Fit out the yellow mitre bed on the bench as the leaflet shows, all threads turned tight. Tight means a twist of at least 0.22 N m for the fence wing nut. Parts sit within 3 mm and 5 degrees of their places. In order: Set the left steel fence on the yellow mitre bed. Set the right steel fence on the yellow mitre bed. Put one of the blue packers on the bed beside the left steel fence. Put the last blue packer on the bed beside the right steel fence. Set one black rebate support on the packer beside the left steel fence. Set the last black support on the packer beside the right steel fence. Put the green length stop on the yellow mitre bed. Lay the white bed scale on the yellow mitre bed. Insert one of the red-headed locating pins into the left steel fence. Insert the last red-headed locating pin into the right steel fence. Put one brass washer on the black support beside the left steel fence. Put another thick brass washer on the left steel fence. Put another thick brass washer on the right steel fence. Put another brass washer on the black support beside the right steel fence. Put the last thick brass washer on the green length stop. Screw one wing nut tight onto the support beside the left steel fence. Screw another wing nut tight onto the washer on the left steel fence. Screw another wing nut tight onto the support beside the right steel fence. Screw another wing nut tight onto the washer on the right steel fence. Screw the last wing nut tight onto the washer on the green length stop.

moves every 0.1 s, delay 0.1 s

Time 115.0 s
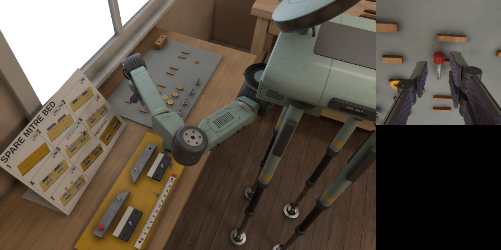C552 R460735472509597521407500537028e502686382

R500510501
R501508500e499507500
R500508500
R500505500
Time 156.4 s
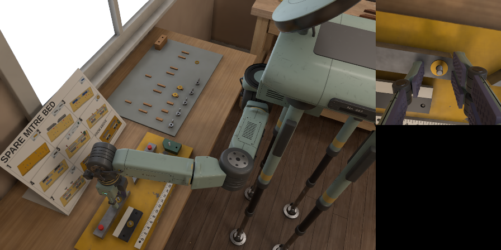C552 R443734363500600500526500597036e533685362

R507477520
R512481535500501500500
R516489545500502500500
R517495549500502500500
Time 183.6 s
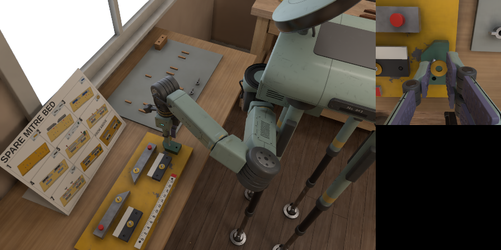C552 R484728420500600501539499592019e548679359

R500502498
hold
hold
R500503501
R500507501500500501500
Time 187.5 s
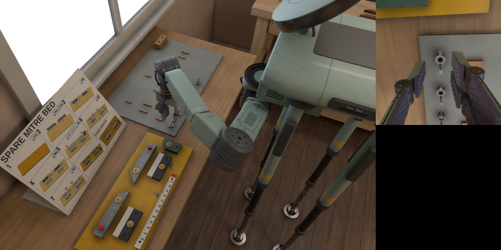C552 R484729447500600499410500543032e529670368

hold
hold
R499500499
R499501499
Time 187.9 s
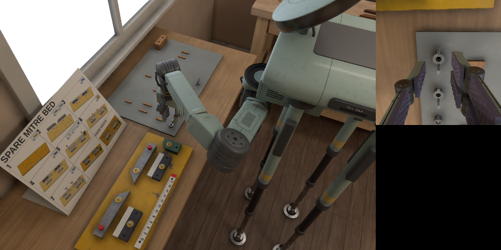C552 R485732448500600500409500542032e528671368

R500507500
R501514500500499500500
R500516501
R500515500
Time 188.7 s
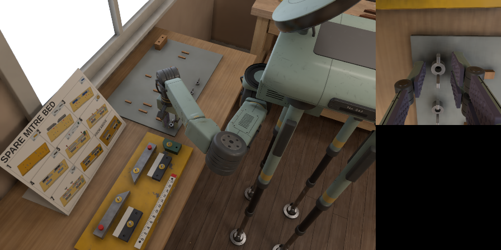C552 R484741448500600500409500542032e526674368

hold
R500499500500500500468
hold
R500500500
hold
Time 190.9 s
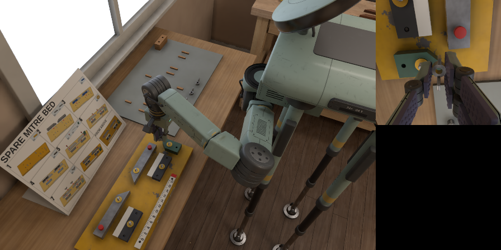C552 R476726418500600501413500550015e545677360

R486500450499507500500
R486501450499507500500e511496499
R485501450499507501500e510492500
R485500449499507501500
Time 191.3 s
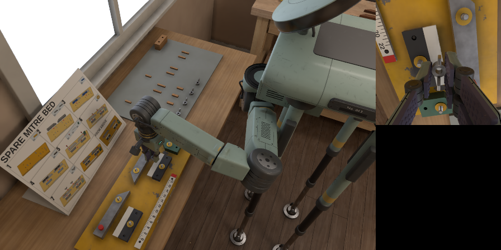C552 R470726396501600501419500558015e550680358

R486500450500506501500
R486501449499506500500
R486501450499506500500
R485500450499506500500
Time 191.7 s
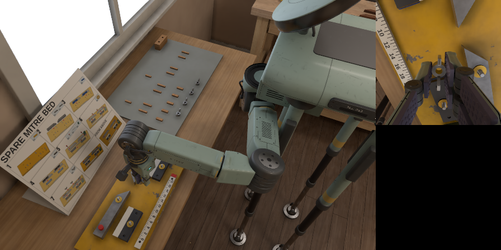C552 R464726374500600501425500566015e551680358

R485501452499505501500
R486502454499504501500
R488504460499503500500
R491508471499502500500
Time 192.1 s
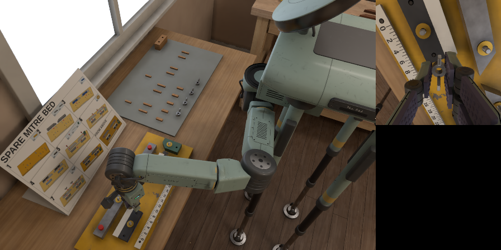C552 R457727352500600501430500572015e546682359

R494510484
R497506493
hold
hold
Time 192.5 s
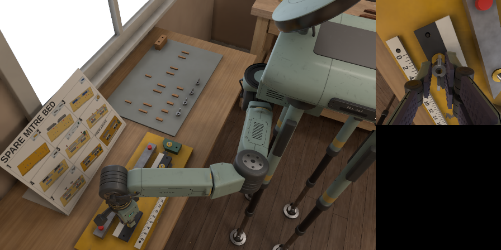C552 R455730343500600500432500573015e542684359

hold
R500504500499500500500
R500507500
R500508500
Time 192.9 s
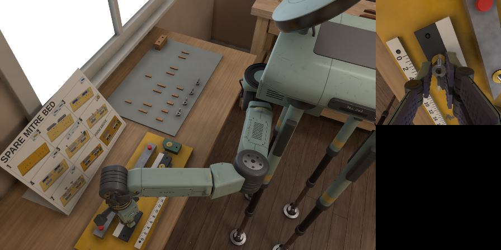C552 R455730343500600499432501573015e542684359

R500506500
R500505500
R500504500
R500503500
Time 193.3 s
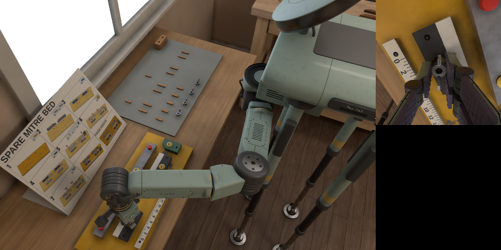C552 R455733343500600499432501573015e543685359

hold
hold
R500502500500511500500
R500502500500524500500
R499502500500536500500
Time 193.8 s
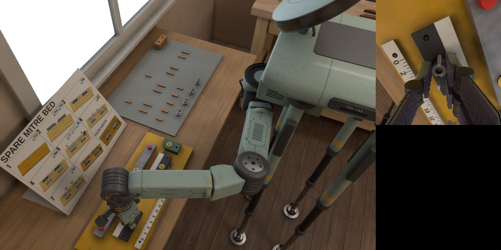C552 R455733343500600499436501577015e543685359

R499502500500544500500
R499502500500548500500
R500501500500548500500
R500501499500549500500
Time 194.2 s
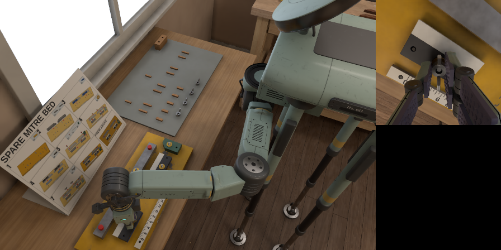C552 R455734343500600499493501600015e543686359

R500501499500550500500
R499501499500549500500
R499501499500546500500
R500501499500528500500
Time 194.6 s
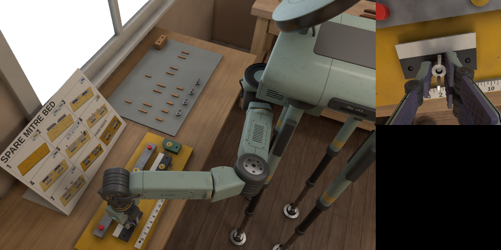C552 R455734344499600500562501579015e543687358

R500501499500510500500
hold
hold
R500501499500499500523
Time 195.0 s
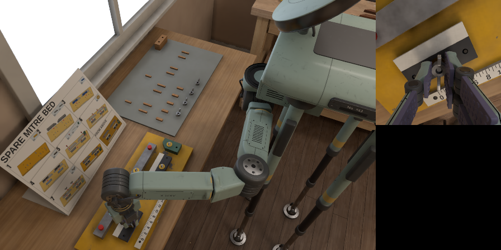C552 R455734344499600500580500560015e543688358

hold
hold
hold
hold
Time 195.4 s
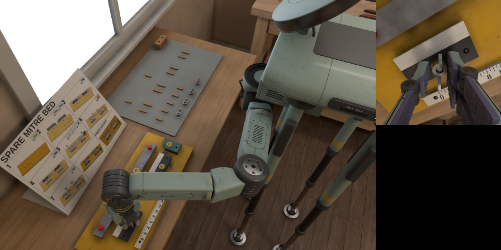C552 R455734343499600500579500561026e543688358

hold
hold
R501498501
R501496504500499499500
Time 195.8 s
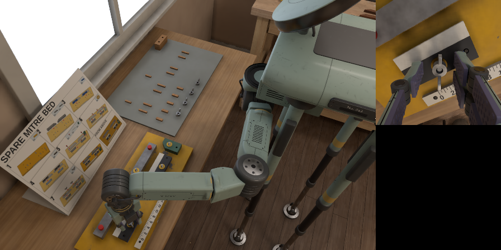C552 R455734343499600500579500561039e543688358

R497496515500494499500
R494499525500489500500e496501501
R503500526500487500500e505504498
R515500521500487500500e516501496
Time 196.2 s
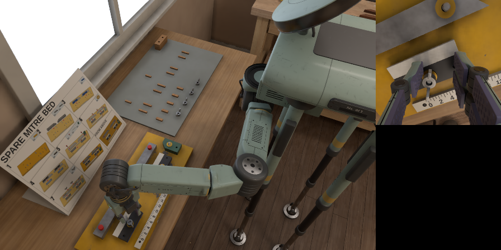C552 R454733351500600500572500570039e542687359

R524499508500487500500e524499495
R526500495501486500500
R518500482501486500500
R508500474500486499500
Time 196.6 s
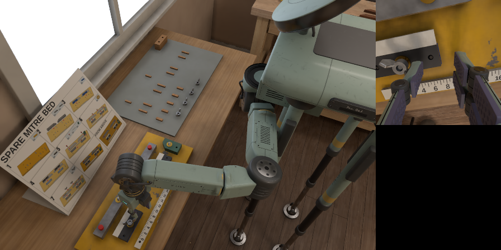C552 R463733353499600500556500583038e551688357

R492500474500486499500
R478500481500487500500
R470500493500486500500
R469500507499486500500
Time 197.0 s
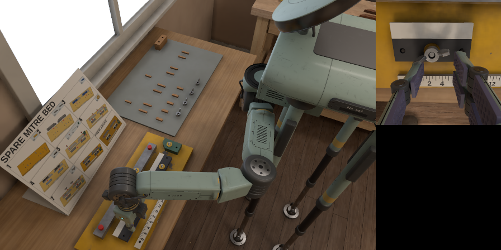C552 R458733343500600501537499593038e547687357

R473500520499487501500
R485500527500487501500
R502500527500487501500
R516500522500487500500
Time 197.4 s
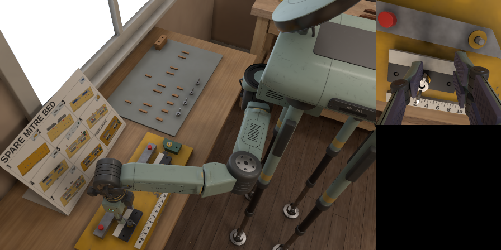C552 R449733352500600500517500599039e538686360

R524500510500486500500
R526500496500486500500
R520500483501486500500
R509500475501486499500
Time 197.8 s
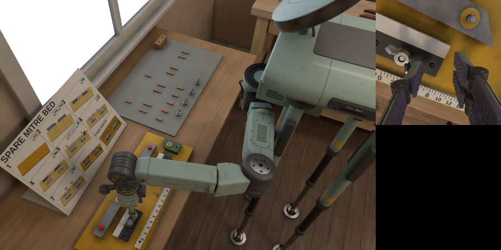C552 R459733354499600500497500600038e547686358

R493500473500486499500
R480500476500486500500
R470500489500487500500
R468500501499487500500
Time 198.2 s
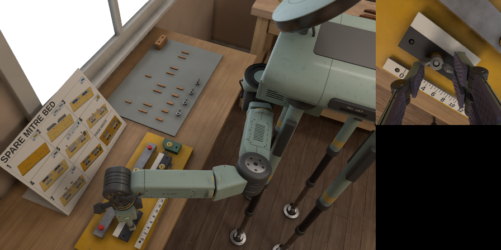C552 R455733344500600501475499597038e544686358

R474500514499487500500
R485500524499486501500
R500500527499486501500
R514500523500487500500
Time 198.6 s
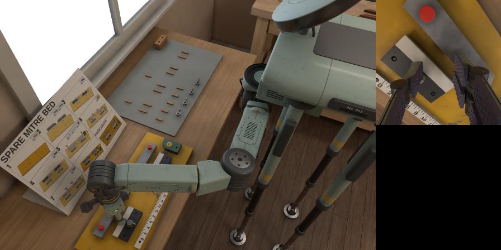C552 R446733351500600500456500590039e534685362

R523499510500487500500
R526499498501486500500
R521500483501486500500
R510500473500486500500
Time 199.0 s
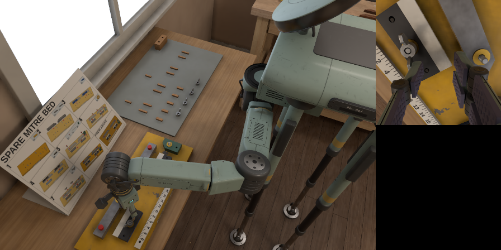C552 R455732354500600500438500579038e543684359

R496501469500486499500
R483500472500487499500
R473500483500486500500
R470500497499486500500
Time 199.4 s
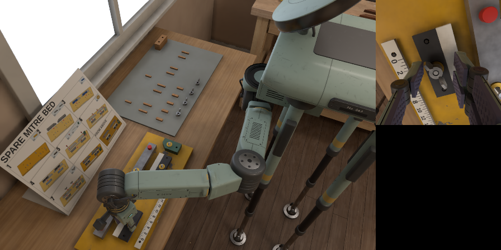C552 R451733342500600501423500564039e540684360

R475500512499487500500
R484500523499487501500
R499500527500487501500e506502497
R513500523500486500500
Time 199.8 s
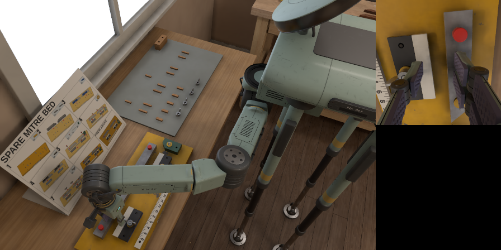C552 R443733348500600500412500547039e531684363

R522500511500486500500
R526500499500486500500
R523500483501486500500
R515500472501486500500
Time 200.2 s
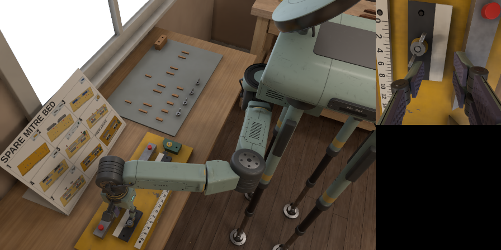C552 R452733351500600500404500528038e540684360

R500500468500487500500
R491501472500488499500
R497504493500492499500
R508507514
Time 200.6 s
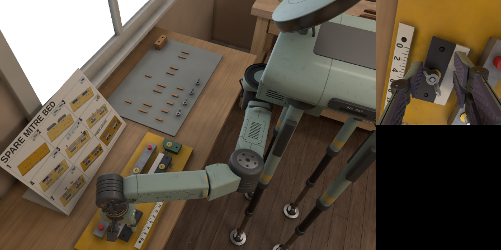C552 R452733339500600501400500509039e539684360

R510505515
hold
hold
hold
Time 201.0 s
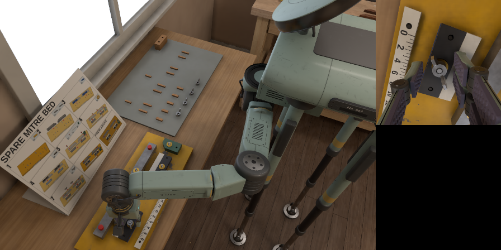C552 R455735343500600500400500508039e543684359

R500500500500501500469
R500500500500503500500
R499500500500507500500
R500500500500513500500
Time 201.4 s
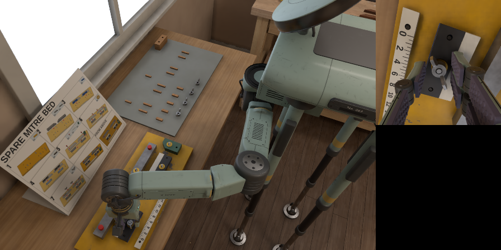C552 R455735343500600500401500511028e543684359

R500500500500524500500
R500500499500535500500
R500500499500541500500
R500500499500544500500
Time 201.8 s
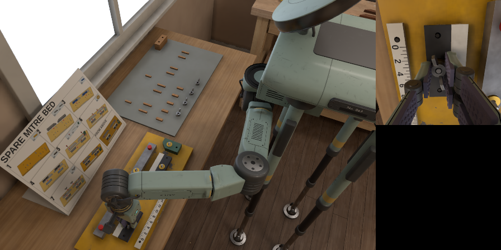C552 R455735344500600500414500551016e543685359

R500500499500545500500
R500500499500545501500
R500500499500538501500
R500499499500529500500
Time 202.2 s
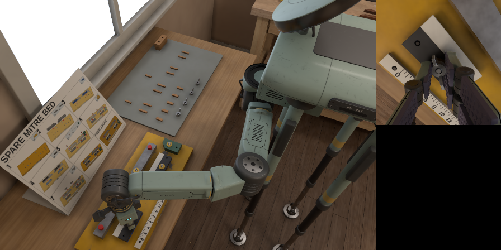C552 R455735344500600500463500593016e543686359

R500499499500522500500
R500499499500516500500
R500499499500509500500
hold
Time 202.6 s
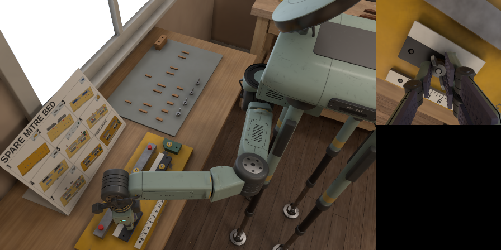C552 R455735344500600500490500600016e543687359

hold
R500499499500501500516
hold
hold
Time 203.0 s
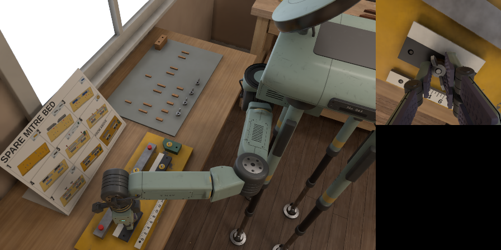C552 R455735343500600500491500600017e543687359

hold
hold
hold
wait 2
R500490500
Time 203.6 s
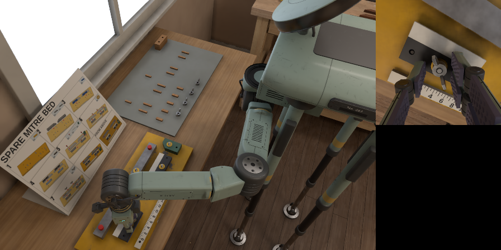C552 R455735343500600500492500600032e543686359

R501479503
R505473517500499500500
R510475532500496500500
R513483543500493500500e518480501
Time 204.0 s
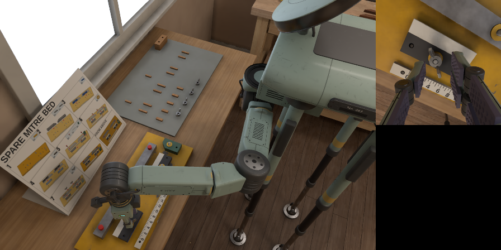C552 R456727346500600500491500600032e543683359

R516492549501492500500e519481501
R517498553501490500500
R516500552501489499500
R516500554501488499500
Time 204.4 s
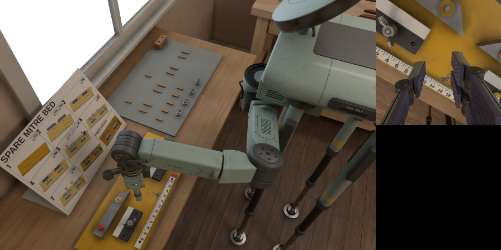C552 R462722367499600499480501598032e551676359

R516501553501488500500
R517501554501487500500e502496501
R517500554501487500500e497496502
R516500553501487500500e495493503
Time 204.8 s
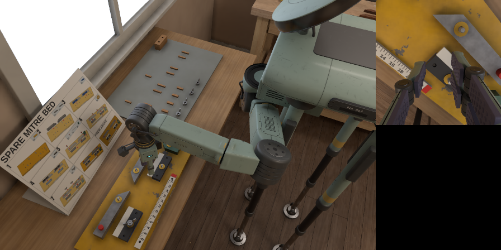C552 R469722390500600499462500593032e554672360

R516500553501486499500
R515500552501487499500
R515500553501487500500e483496505
R516500554501487500500e475508502
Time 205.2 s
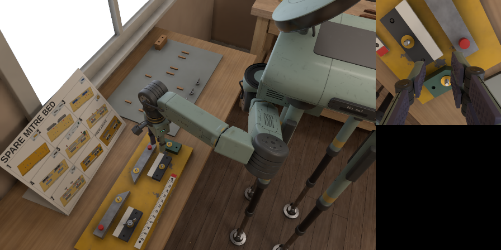C552 R476722413500600499445501583032e551667362

R516500553501488500500e472502506
R516500554501488500500e468499509
R516501554501489499500e464499512
R516502553501490499500e460502515
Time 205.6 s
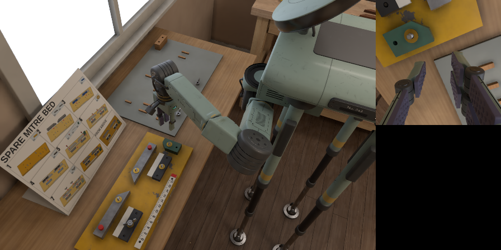C552 R483722436499600499430500572032e539667365

R515503549501491500500e460502518
R513510543501493500500e463504518
R510518536501496500500e463513516
R506521521e475517509
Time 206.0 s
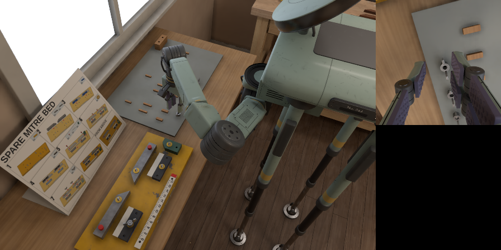C552 R490724458500600499421500562032e522667373

R502519508e489512503
R501511501
R500504500
hold
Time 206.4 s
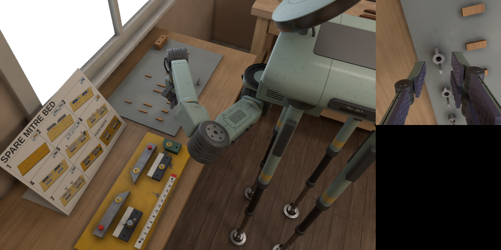C552 R492732463500600500421500561032e514672376

hold
R500506500
R500513500500501500500
R499516500
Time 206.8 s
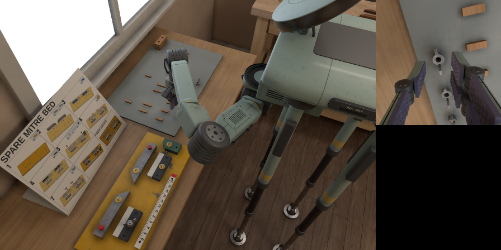C552 R492733463500600500421500561032e514673376

R500515500
R500514500
R500511500
R500506500
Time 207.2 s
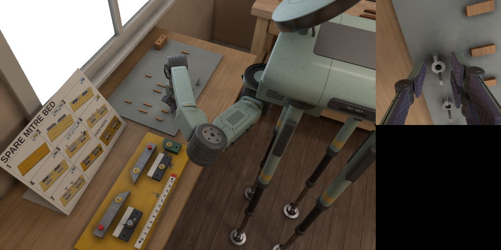C552 R492740463500600500421500561032e513675376

hold
hold
R500500500500500500468
hold
hold
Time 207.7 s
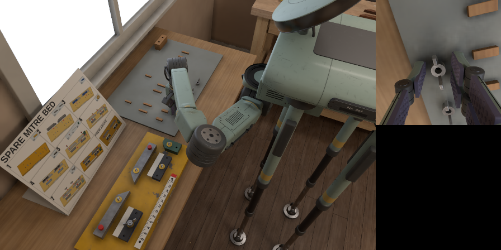C552 R492742463500600500421500561032e513676376

hold
hold
hold
hold
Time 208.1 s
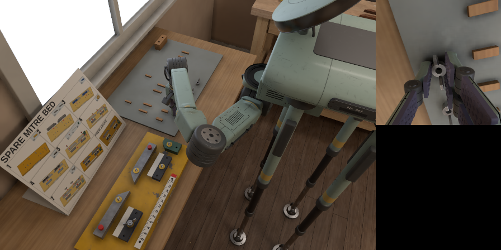C552 R492742463500600500421500561016e513676376

hold
hold
hold
R500489500
R500478499
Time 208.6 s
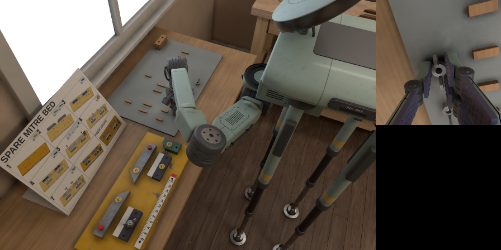C552 R492742463500600500421500561015e513676376

R497467493
R493463486e514493493
R486470472e520502486
R481483459
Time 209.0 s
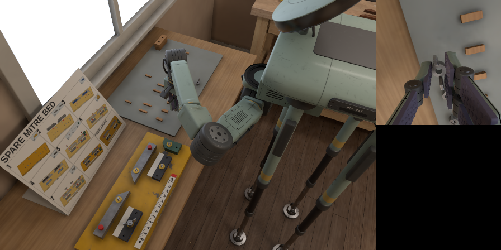C552 R490729460500600500421499561015e517672374

R478493452
R476498450
R476501451
R477501452e523503490
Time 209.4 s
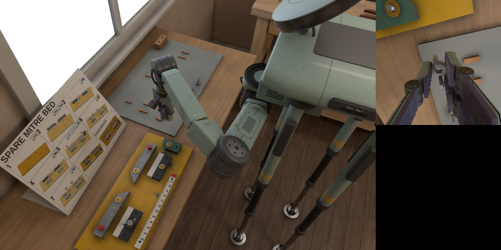C552 R481724441500600501421500561015e529677366

R477501451e523493494
R477501452
R476500451
R476500451
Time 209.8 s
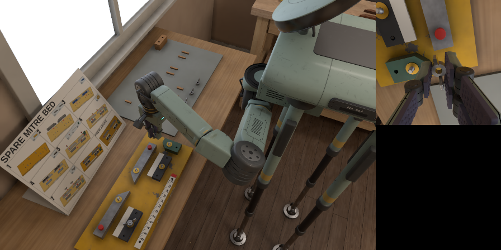C552 R470724420500600501421500561015e538677362

R476500450
R477501452
R476501452
R476501452498500501500
